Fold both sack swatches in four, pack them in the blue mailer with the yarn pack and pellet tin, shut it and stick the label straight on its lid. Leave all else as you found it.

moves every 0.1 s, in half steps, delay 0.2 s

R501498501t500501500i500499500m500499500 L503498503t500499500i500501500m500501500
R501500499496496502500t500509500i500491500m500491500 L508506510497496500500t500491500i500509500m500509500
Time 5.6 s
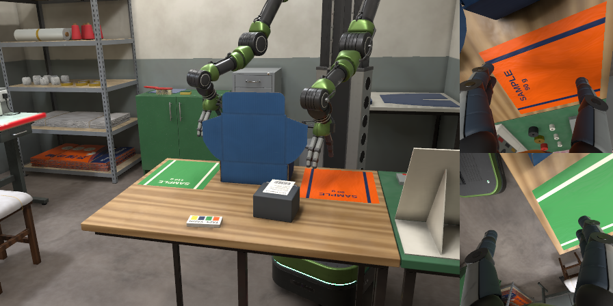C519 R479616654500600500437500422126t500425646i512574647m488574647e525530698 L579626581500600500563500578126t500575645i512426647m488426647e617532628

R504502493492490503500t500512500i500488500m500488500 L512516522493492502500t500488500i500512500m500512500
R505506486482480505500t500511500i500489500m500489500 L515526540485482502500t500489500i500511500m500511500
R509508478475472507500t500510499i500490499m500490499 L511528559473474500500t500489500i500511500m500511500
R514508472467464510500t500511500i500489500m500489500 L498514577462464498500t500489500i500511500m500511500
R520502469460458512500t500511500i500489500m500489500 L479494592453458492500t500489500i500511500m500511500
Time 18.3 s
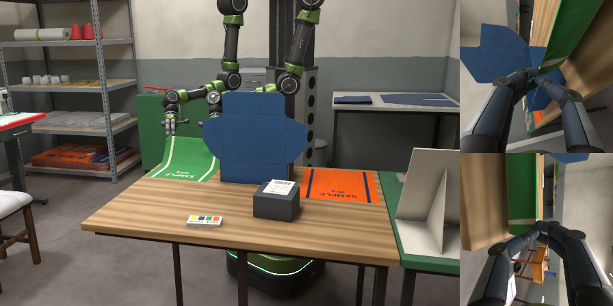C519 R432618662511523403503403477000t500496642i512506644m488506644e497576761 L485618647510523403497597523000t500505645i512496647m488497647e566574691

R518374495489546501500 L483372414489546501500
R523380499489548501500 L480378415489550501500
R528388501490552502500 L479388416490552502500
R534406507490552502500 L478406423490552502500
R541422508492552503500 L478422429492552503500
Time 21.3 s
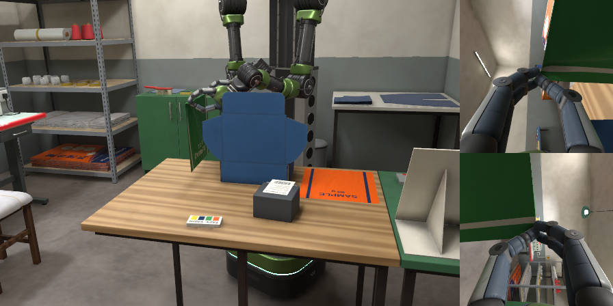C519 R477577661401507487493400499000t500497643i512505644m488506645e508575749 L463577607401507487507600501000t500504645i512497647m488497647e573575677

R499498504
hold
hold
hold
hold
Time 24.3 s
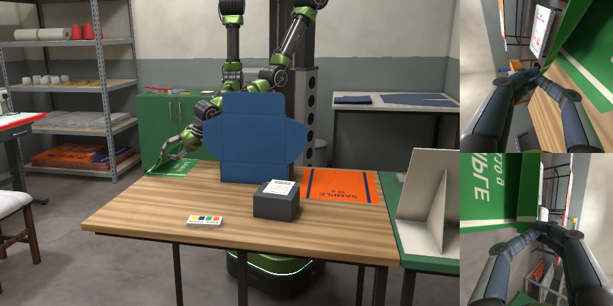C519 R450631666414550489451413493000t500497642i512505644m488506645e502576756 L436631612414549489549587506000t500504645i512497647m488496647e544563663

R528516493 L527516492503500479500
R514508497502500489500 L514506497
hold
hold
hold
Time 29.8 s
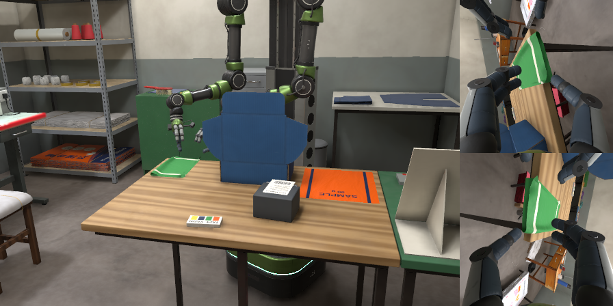C519 R438639684518550415510413451048t500467645i512532647m488532647e503576765 L465639677431550448539587531047t500533646i512468647m488468647e580576691

hold
L503500500
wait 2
R501504501497500500500t500501500i500499500m500499500 L501506501497500503500i500501500m500501500
R501512501493500499500 L500514500495500506500
R501522499489500498500 L497522500491500510500
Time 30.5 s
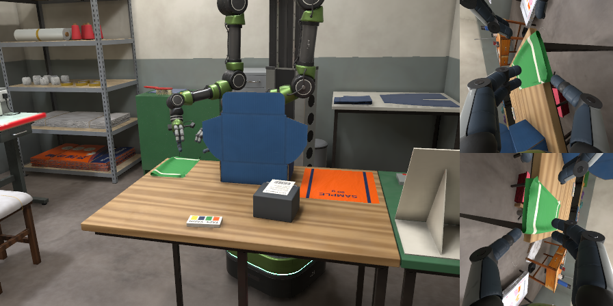C519 R438639684518550415510413451048t500467645i512532647m488532647e503576765 L465639676431550448539587531047t500533646i512468647m488468647e580576691

R500528497484500497500 L494528497488500513500
R498536496479500497500 L493536499487500518500
R498542496477500495500 L491542495485500519500
R497546489476502497500 L492546488485500519500
R495546479477502495500 L492546479485500519500
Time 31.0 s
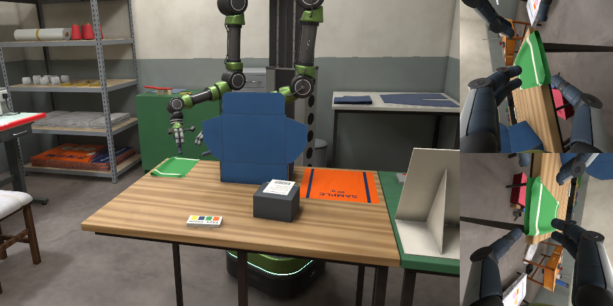C519 R438643683519543412509410458046t500468645i512532647m488531647e502576764 L464643676428543445534590526046t500533646i512469647m488469647e579576691

R493538469481502497500 L492538471488500516500
R492524461486500498500 L491524462492500512500
R491510459 L492510461t500499500
R492500461 L494500462
R494496468 L496496469
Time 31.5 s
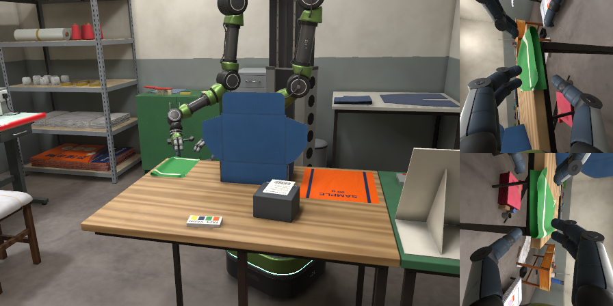C519 R437651678519528406506404472046t500468645i512531647m488531647e493576759 L462651671424528441522596517046t500533646i512469647m488469647e574576692

R496494475 L495494476
L498496485
hold
hold
Rt500504500i500495500m500495500 Lt500495500i500504500m500504500
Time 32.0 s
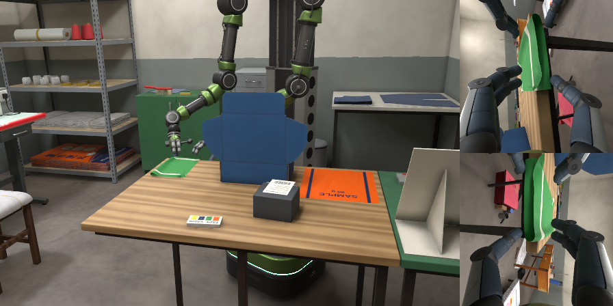C519 R435651672520528406506404473046t500468645i512531647m488531647e491575757 L460651666424528441522596517046t500532646i512469647m488469647e574576691

Rt500505500i500494500 Lt500494500i500505500m500505500
Rt500505500m500495500 Li500505500m500505500
Rt500505500i500494500m500494500 Lt500494500i500505500m500505500
Rt500505500i500494500m500495500 Lt500494500i500505500m500505500
Rt500505500i500494500m500495500 Lt500494500i500505500m500505500
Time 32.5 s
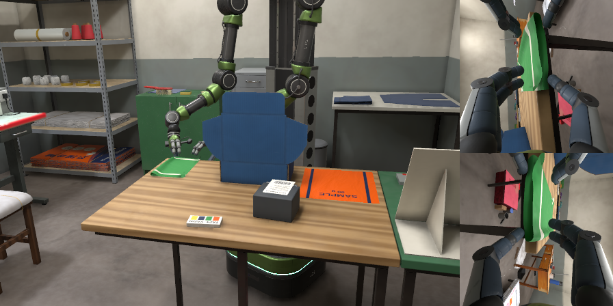C519 R435651672520528406506404473037t500472645i512526647m488527647e491575757 L460651665424528441522596517036t500526646i512474647m488474647e574576691

R503498500t500505500i500494500m500494500 Lt500494500i500505500m500505500
Rt500505500i500494500m500495500 Lt500494500i500505500m500505500
Rt500505500i500494500m500494500 Lt500494500i500505500m500505500
Rt500505500i500494500m500494500 Lt500494500i500505500m500505500
Rt500505500i500494500m500494500 Lt500494500i500505500m500505500
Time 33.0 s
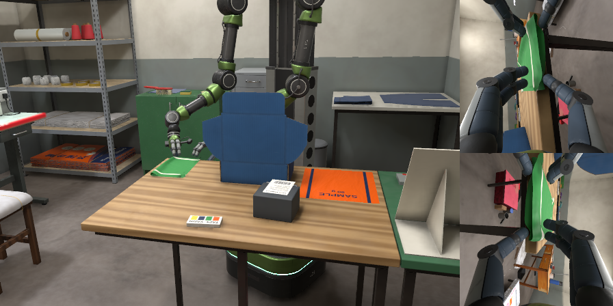C519 R435651672520528406506404473021t500480645i512518647m488519647e491575757 L460651665424528441522596517020t500518646i512480647m488480647e574576691

Rt500505500i500494500m500494500 Lt500494500i500505500m500505500
Rt500505500i500494500m500494500 Lt500494500i500505500m500505500
Rt500505500i500494500m500494500 Lt500494500i500505500m500505500
Rt500505500i500494500m500494500 Lt500494500i500505500m500505500
Rt500505500i500494499m500494499 Lt500494500i500505500m500505500
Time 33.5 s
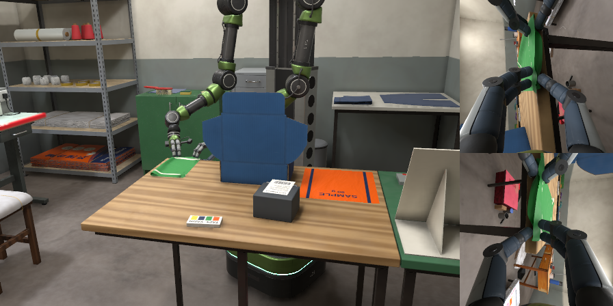C519 R436651672520528406506404473006t500487645i512510647m488511647e491575757 L460651665424528441522596517004t500509646i512487647m488487647e574576691

Rt500505500i500494499m500494499 Lt500495500i500505500m500505500
Rt500505500i500494500m500494500 Li500506500m500506500
Rt500506499 Li500507499m500507499
Rt500503499i500497499m500497499 Li500508499m500508499
Rt500509496i500492496m500493497 Lt500495497i500504498m500504498
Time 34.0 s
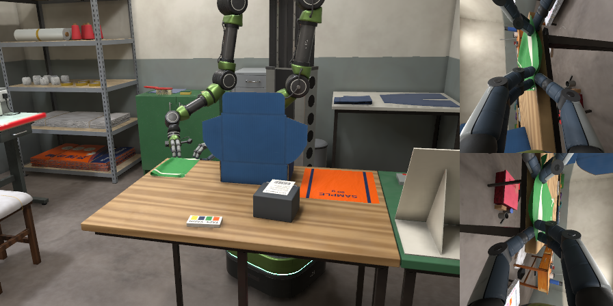C519 R435651672519528406506404473000t500491647i512505648m488506648e491575757 L460651665424528441522596517000t500506648i512491648m488491648e574576691

Rt500514493i500488494m500489494 Lt500490495i500508496m500508496
Rt500517492i500486493m500486494 Lt500484492i500511494m500512494
Lt500482491i500514494m500515494
R501496501 L501496501
R502482507503500500500 L505480507501500499500
R505460513507500501500 L506460514504500496500
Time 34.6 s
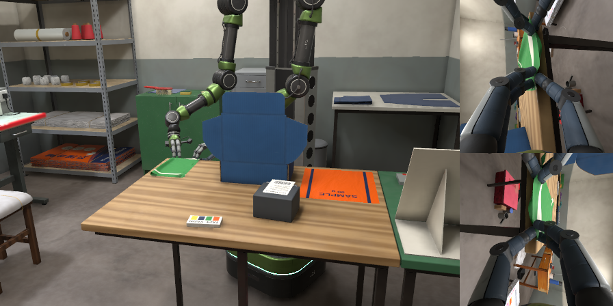C519 R436650672519528406506404473000t500493646i512504648m488506648e491575757 L460651665424528441522596517000t500505647i512492648m488491648e574576691

R505430518514500502500 L507430520508502491500
R508406521520498505500 L508406521513502485500
R508388521527496506500 L508388521519504479500
R508380518533494506500 L506380517523506475500
R505380515536494505500 L505380515524506473500
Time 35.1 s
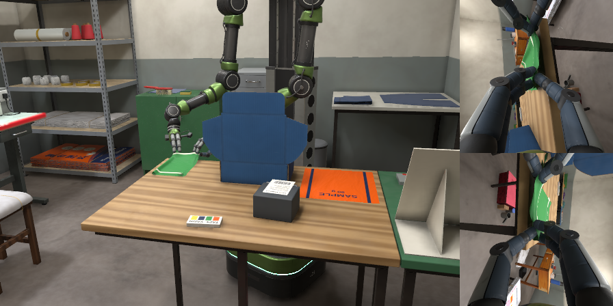C519 R436641675520535408507406466000t500493646i512504648m488505648e498576762 L461641668425534443527594521000t500505647i512492648m488492648e580576691

R503386511534496504500 L505386513524506473500
R502402510530496503500 L503404511520504478500
R502422507524496503500 L505424510516504482500
R503448506516498501500 L505450507
L504472504505502494500
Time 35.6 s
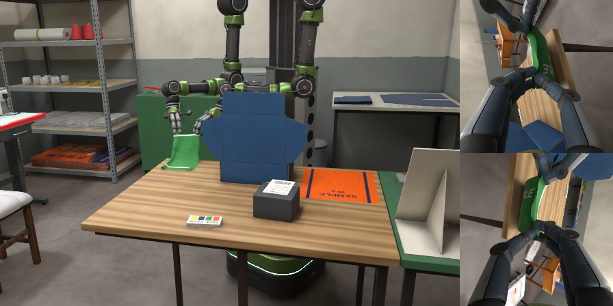C519 R437620678521555419511416447000t500493646i512504648m488505648e499576762 L462620671431554452543584533000t500505647i512492648m488492648e578576690

hold
hold
hold
hold
hold
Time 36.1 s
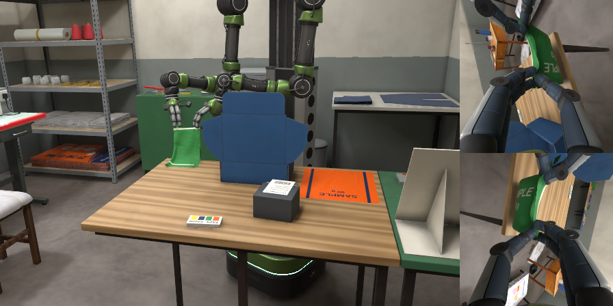C519 R437615678521559422511419442000t500493646i512504648m488505648e498576761 L462615672432559455546581536000t500505647i512492648m488492648e577576690

hold
R497502486503496500500 L499502486501500499500
R493506469506494500500 L496506472504500498500
R488510448507490498500 L489510452507500498500
R483514433510486498500 L487516437511500497500
R482524422514482497500 L485524427515502495500
R483534414518480495500 L488534421518504492500
